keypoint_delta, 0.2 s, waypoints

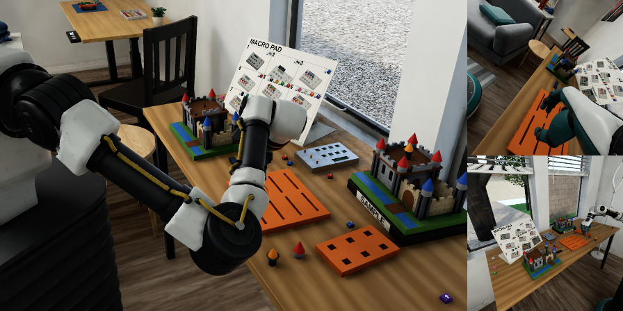R 52 591 921, 0 100 -1, -42 1 91, 37, tips 15 21 124, 24 72 125, 6 73 125, -10 40 66, -22 39 59. Base. Camera 728, 0 50 87, 100 0 0

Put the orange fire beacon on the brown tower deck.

R500499499502501495498501504t500500500i500500500m500500500r500500500l500500499 B495492444
